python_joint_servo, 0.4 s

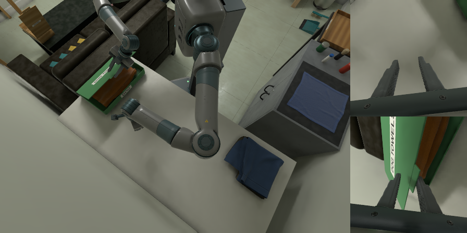R joints 86 8 -98 121 -132 99 66, 552 54 219, 60 1 -80, -58 70 -42, 37. L joints 87 76 -94 124 -97 78 -121, 479 404 188, 9 -6 -99, 17 -98 7, 46. Torso joints 780. Base. Camera 366 726 1112, -11 -32 -94, -97 26 3
right.servo_j([1.498, 0.148, -1.702, 2.117, -2.304, 1.734, 1.154])
right.gripper.move(0.037)
left.servo_j([1.511, 1.325, -1.648, 2.171, -1.697, 1.363, -2.113])
left.gripper.move(0.046)
torso.move(0.780)
base.move(0.000, 0.000, 0.000)

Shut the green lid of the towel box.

right.servo_j([1.496, 0.004, -1.879, 2.062, -2.365, 1.755, 1.285])
left.servo_j([1.516, 1.325, -1.645, 2.173, -1.691, 1.368, -2.113])
torso.move(0.778)
